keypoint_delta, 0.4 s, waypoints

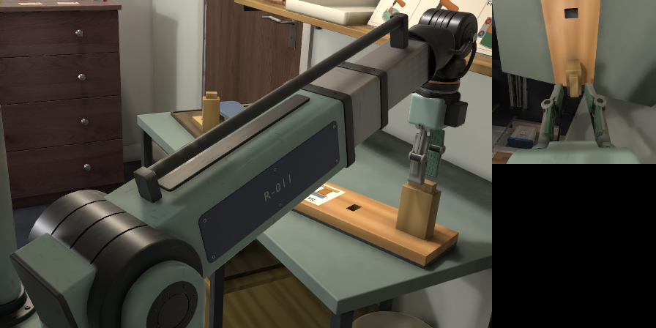R 316 364 899, 1 100 0, 69 -1 72, 38. Base. Camera 506, 2 38 93, 100 -5 0

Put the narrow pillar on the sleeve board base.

R500489500500499500500499500
